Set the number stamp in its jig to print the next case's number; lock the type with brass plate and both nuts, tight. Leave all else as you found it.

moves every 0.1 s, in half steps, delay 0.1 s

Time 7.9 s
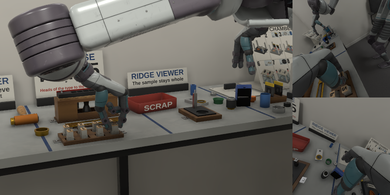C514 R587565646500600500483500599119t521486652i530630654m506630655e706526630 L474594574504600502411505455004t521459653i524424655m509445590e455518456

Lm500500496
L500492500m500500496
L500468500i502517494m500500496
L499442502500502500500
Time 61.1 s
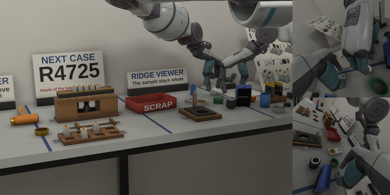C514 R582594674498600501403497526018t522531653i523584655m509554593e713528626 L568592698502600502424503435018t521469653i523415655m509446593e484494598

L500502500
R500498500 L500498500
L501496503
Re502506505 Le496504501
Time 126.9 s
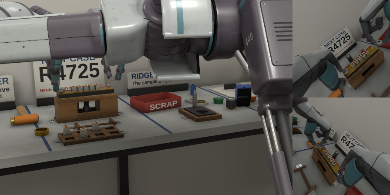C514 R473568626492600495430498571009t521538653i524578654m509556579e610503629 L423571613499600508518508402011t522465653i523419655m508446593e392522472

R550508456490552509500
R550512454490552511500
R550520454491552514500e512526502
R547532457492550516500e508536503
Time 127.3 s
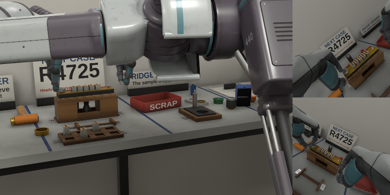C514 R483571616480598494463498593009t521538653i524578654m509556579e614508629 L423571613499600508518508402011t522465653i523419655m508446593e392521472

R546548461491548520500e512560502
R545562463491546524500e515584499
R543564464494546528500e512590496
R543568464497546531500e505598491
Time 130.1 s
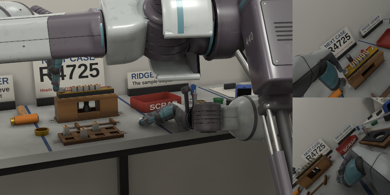C514 R499601601407531522524504597009t522538653i524578654m509556579e650594593 L423571613499600508518508402011t522465653i523419655m508446593e392521472

hold
hold
hold
Rt500503499i500497499e502510488
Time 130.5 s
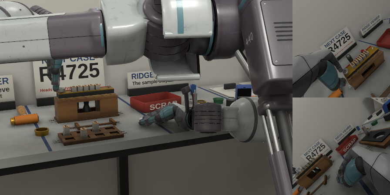C514 R499601601408531522524503597009t522538653i524578654m509556579e651596590 L423571613499600508518508402011t522465653i523419655m508446593e392521472

R498504499t500501500i500499500e503518480
R498502499t500499500i500501500e504520478
Re503518480
Rt500499500i500501500
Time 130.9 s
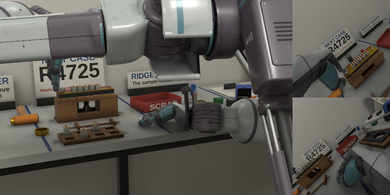C514 R499601601408531522524503597011t522536653i524579655m509556579e651599587 L423571613499600508518508402011t522465653i523419655m508446593e392521472

Rt500499500i500501500
Rt500495500i499505500m500500501
Rt500494500i499506500m500501505
Rm500498510
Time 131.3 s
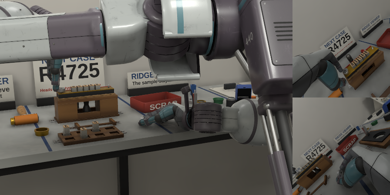C514 R499601601408531522524503597017t522532653i523583655m509556580e652600586 L423571613499600508518508402011t522465653i523419655m508446593e392521472

R500500500m500496511
R499490502m499499512e502514484
R499478502m499502511e501524475
R501470498m500502506e497514486
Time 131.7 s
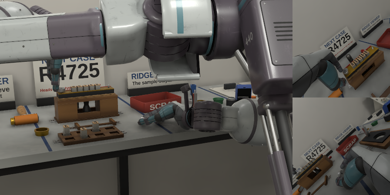C514 R499599601408531522524504597020t521530653i523586655m508553594e651603583 L423571613499600508518508402011t522465653i523419655m508446593e392521472

R499468497501500498500t500501500i500499500m500501500
R494472498498500489500t500503500i500497500m500500497
R490480498495500477500t500501500i500499500m500500497
R486482497494500464500t500502500i500498500m500500498e437474550
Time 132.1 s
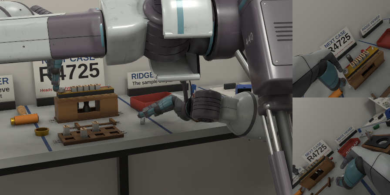C514 R498593601410539521525504597018t522532653i523584655m508554594e647601587 L423571613499600508518508402011t522465653i523419655m508446593e392521472

R483482494492500452500t500499500i500501500e413466560
R478480490491500443500e385460565
R478482490490500439500e371456558
R483486494492500452500e398464540
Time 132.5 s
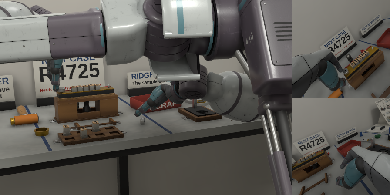C514 R495591600432571517526501597019t522531653i523585655m508555593e625593600 L423571613499600508518508402011t522465653i523419655m508446593e392521472

R489492496496500471500
R494496498496500482500
R494496498497500484500
R492496499497500484500
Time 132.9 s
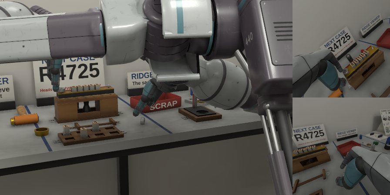C514 R494590599445582514526501597019t522531653i523585655m508555593e615590603 L423571613499600508518508402011t522465653i523419655m508446593e392521472

R492498499497500484500
R491496497497498486500e468456531
R491496495497498486500e472400566
R494496500498500482500e466358581
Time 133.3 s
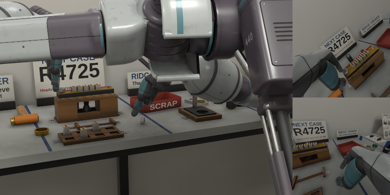C514 R492590598454588512525500597019t522531653i523585655m508555593e608579611 L423571613499600508518508402011t522465653i523419655m508446593e392521472

R494496500495502473500e449340575
R490494498493502468500e435342557
R486492497493500466500e430358536
R484492496492500463500e427370520
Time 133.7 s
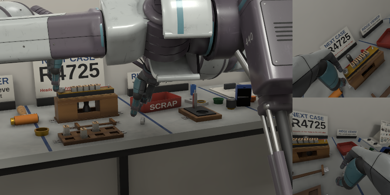C514 R491590598473596509525498597019t521531653i523585655m508555593e596547623 L423571613499600508518508402011t522465653i523419655m508446593e392521472

R482494496491500461500e420382505
R484494496492500463500e432404499
R488496498495500473500e449432494
R494496498497500484500e469464493
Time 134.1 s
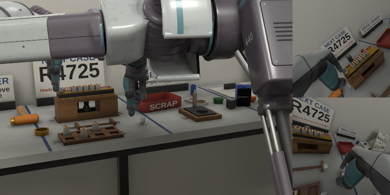C514 R489589597498600503525497597019t522531653i523585655m508555593e582526624 L423571613499600508518508402011t522465653i523419655m508446593e392521472

hold
hold
hold
hold
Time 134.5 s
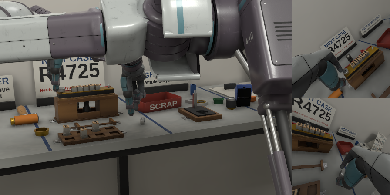C514 R489589597501600503525497597019t522531653i523585655m508555593e580525624 L423571613499600508518508402011t522465653i523419655m508446593e392521472

hold
R498500499
hold
hold
R500504500
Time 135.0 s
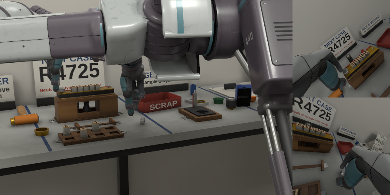C514 R488589597501600503525497597019t522531653i523585655m508555593e580525624 L423571613499600508518508402011t522465653i523419655m508446593e392521472

R500518500
R503532499
R504536499e501516498
R506532500e506508502
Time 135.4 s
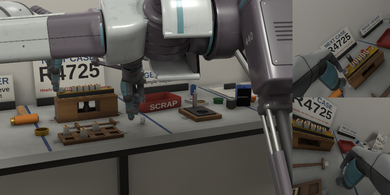C514 R489595596501600503525497597019t522531653i523585655m508555593e580528623 L423571613499600508518508402011t522465653i523419655m508446593e392521472

R511518500e509504503
R516506497
R516500497e509494503
R516498497e507480505
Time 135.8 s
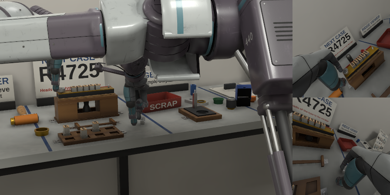C514 R492597596500600503525497597019t522531653i523585655m508555593e582528624 L423571613499600508518508402011t522465653i523419655m508446593e392521472

R513492498e507478505
R509484499
R504476499500496500500
R504476499500488500500
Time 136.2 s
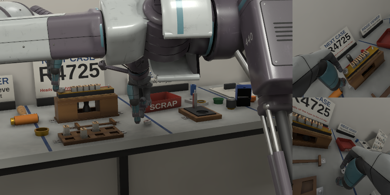C514 R494594596500600503524497597019t522531653i523585655m508555593e584524625 L423571613499600508518508402011t522465653i523419655m508446593e392521472

R508486503498478499500
R511496506498468499500e538472512
R511500506500462500500e543470511
R511500504500460500500e550472514
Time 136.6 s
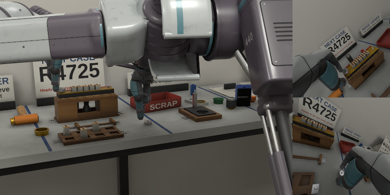C514 R495592597500600503502497600019t522531653i523585655m508555593e591519627 L423571613499600508518508402011t522465653i523419655m508446593e392521472

R511502504499460502500e550476509
R513502505499462502500
R511498506499462502500
R511502506500464500500
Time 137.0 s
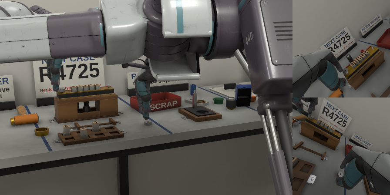C514 R498592597499600503473497596019t522531653i523585655m508555593e602514629 L423571613499600508518508402011t522465653i523419655m508446593e392521472

R509500505500470500500e543486505
R508500503497478501500e535486502
R504500501497488501500
hold
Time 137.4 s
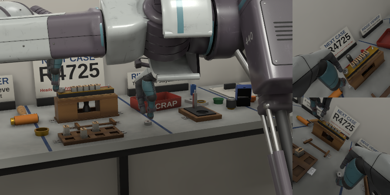C514 R499592598499600502457497590019t522531653i523585655m508555593e609511629 L423570613499600508518508402011t522465653i523419655m508446593e392521472

hold
hold
R503514510502500501500
R504528518
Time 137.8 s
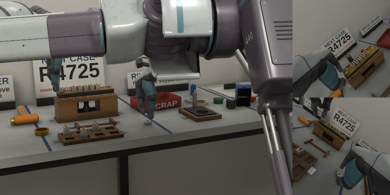C514 R499593599499600503457497590019t522531653i523585655m508555593e610512629 L423571613499600508518508402011t522465653i523419655m508446593e392521472

R505528517502500501500
R501522509
R501518503
R500516500t500501500i500499500
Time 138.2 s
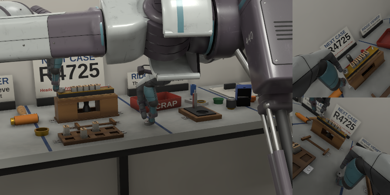C514 R500599601499600504457496590019t522531653i523585655m508555593e611516629 L423571613499600508518508402011t522465653i523419655m508446593e392521472

R500512500t500504500i500496500
R500508500e499498502
Rt500504500i500495500
Rt500505500i500495500
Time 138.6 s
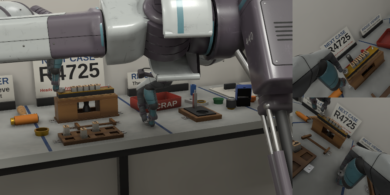C514 R500600601498600503456496590015t522533653i523581655m508554593e611516629 L423571612499600508518508402011t522465653i523419655m508446593e392521472

hold
Rt500504500i501495500
Rt500505500i501495500
Rt500501500i500499500
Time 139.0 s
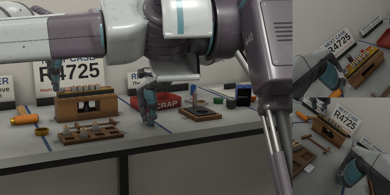C514 R500600601498600503456497590011t521535654i524577655m508554593e611516629 L423571613499600508518508402011t522465653i523419655m508446593e392521472

Rt500505499i500497499m500500499
Rt501508498i501494498m500499496
hold
Rt501509498i501493498m500500496
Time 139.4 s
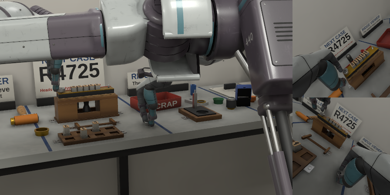C514 R500600601498600503456497590009t521536653i524576655m508554590e611516629 L423571613499600508518508402011t522465653i523419655m508446593e392521472

Rm500500496
Rm500500496
Rm500500496
hold
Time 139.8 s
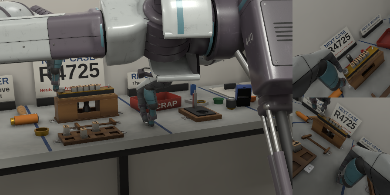C514 R500600601498600503456497590009t521536653i524576655m509554585e611516629 L423571613499600508518508402011t522465653i523419655m508446593e392521472

Rm500500496
R500500500
R498496499m500500496
R498492499
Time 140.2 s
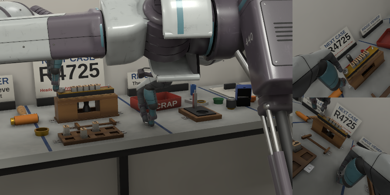C514 R500600601499600503457496590009t521536653i524576655m509554581e610516629 L423571613499600508518508402011t522465653i523419655m508446593e392521472

R500488500m500501498
R501488498
R501490498
R500494500
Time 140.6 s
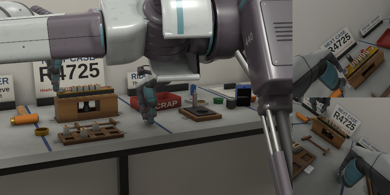C514 R500598600498600504457496590009t521536653i524576655m509555579e611515629 L423571613499600508518508402011t522465653i523419655m508446593e392521472

R500494500
R500494500
R500494500
hold
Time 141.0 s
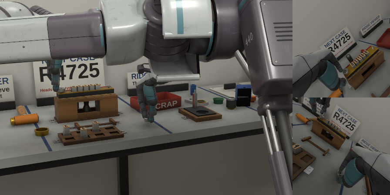C514 R500596600498600504457496590009t521536653i524576655m509555579e611514629 L423571613499600508518508402011t522465653i523419655m508446593e392521472

hold
hold
R490500509500496500500
R481498519500490500500e504488501
R475498527499486502500e510484502
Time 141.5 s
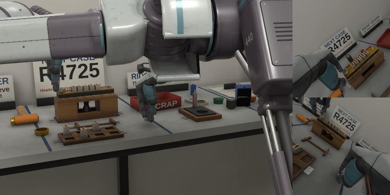C514 R499596602498600504455496589009t521536653i524576655m509555579e611513629 L423571613499600508518508402011t522465653i523419655m508446593e392522472

R471498532497484501500e511492500
R469496533498482499500e508492501
R469496533500482500500e504494499
R470498532500482500500e506496500
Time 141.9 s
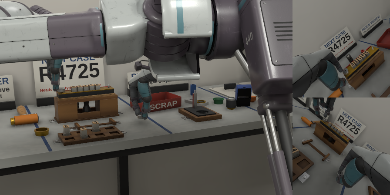C514 R493596609499600502444497583009t521536653i524576655m509555579e612511629 L423571613499600508518508402011t522465653i523419655m508446593e392521472

R470496532499484502500e502492501
R476500525499486502500
R482498519499490502500
R490494511499494502500
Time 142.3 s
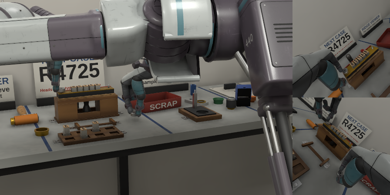C514 R487596614499600502436498576009t521536653i524576655m509555579e612510629 L423571612499600507518508402011t522465653i523419655m508446593e392522472

hold
R500500500
hold
R499498502
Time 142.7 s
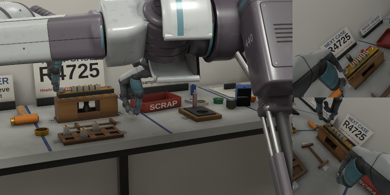C514 R486595616498600502434497575009t521536653i524576655m509555579e612510629 L423571613499600508518508402011t522465653i523419655m508446593e392522472

R497484503500496500500
R492466505500494500500
R488448509500490500500e499460496
R487440508501488498500e499450496
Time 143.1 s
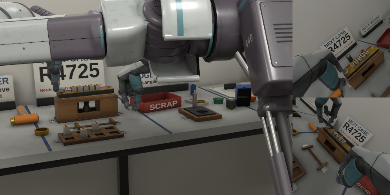C514 R485589617498600502430497572009t521536653i524576655m509555579e613506629 L423571613499600508518508402011t522465653i523419655m508446593e392522472

R486436510500488500500e504454495 Le500496500
R484438509498486499500e504462495
R482430515500486500500e505456493
R482444515498486499500e499468496 Le500502500
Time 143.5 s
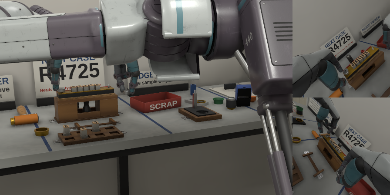C514 R481576619499600502423498564009t521536653i524576655m509555579e613496628 L423571613499600508518508402011t522465653i523419655m508446593e392521472

R470450523500486500500
R462468529498486499500
R456484533498486499500
R454496534500488500500
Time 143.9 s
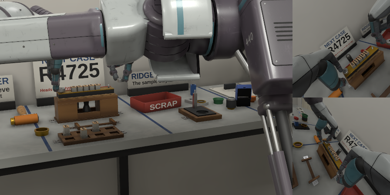C514 R474568625500600501417500556009t521536653i524576655m509555579e610493627 L423571613499600508518508402011t522465653i523419655m508446593e392521472

R456502535499490502500e467510499
R459504530499490502500e473510499
R470508523502492501500e479508499
R482512515502496501500
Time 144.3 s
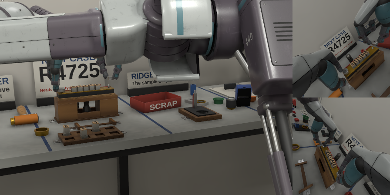C514 R466569632500600500413500549009t521536653i524576655m509555579e603495627 L423571613499600508518508402011t522465653i523419655m508446593e392522472

R491508507
hold
hold
hold
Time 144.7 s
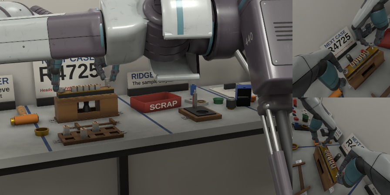C514 R465570633500600501413499549009t521536653i524576655m509555579e602496627 L423571613499600508518508402011t522465653i523419655m508446593e392521472

hold
R503506499
R503512499499500502500
R500514500t502509498m500501500
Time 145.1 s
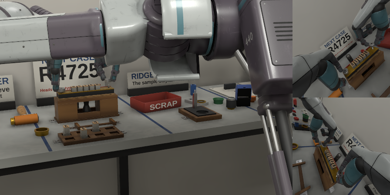C514 R465571633499600501413499549009t521536653i524576655m509555579e602497627 L423571613499600508518508402011t522465653i523419655m508446593e392521472

R499510502499500502500
R499508502
R499506502
R499504502
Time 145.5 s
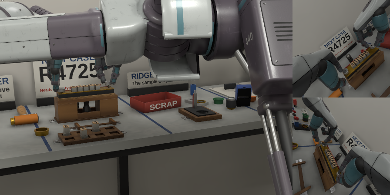C514 R465573633498600500413498549010t522536653i524576655m509556579e603499628 L423571613499600508518508402011t522465653i523419655m508446593e392521472

R500504500
hold
hold
hold
